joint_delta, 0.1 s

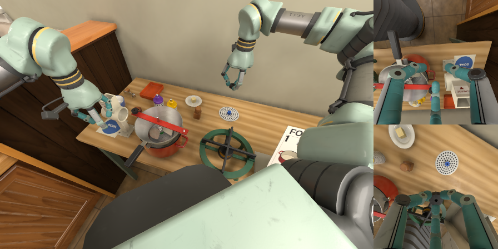R joints 122 63 -118 97 -111 108 -46, 471 -417 251, -1 -1 -100, -76 -65 1, 21, tips 0 -18 146, 16 9 146, -17 10 146. L joints 91 29 -75 102 -135 133 98, 489 123 248, 0 0 -100, 28 96 0, 43, tips 0 30 146, 25 -15 146, -26 -15 147. Torso joints 416. Base. Head -24 52. Camera 101 -26 604, 56 -25 -79, -41 -91 1

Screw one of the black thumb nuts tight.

R502505500503499501500485t500510495i487494493m514494493 L501499501504500502504499t500500500i500500500m500500500 B514511500
